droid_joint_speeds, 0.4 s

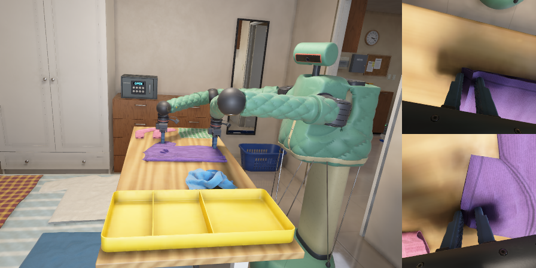R joints 81 41 -87 88 -97 86 -133, 873 -227 14, 0 0 -100, 0 100 0, 20. L joints 96 13 -107 115 88 -73 101, 562 -147 14, 0 0 -100, 0 100 0, 20. Torso joints 617. Base. Camera 916 1414 546, -16 -95 -28, -99 15 7

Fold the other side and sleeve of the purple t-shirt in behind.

[0.00, -0.01, 0.00, 0.00, -0.01, 0.00, 0.01, 0.87, 0.00, 0.01, 0.00, 0.01, 0.00, -0.01, 0.00, 0.87, 0.000, 0.000, 0.000, 0.000]
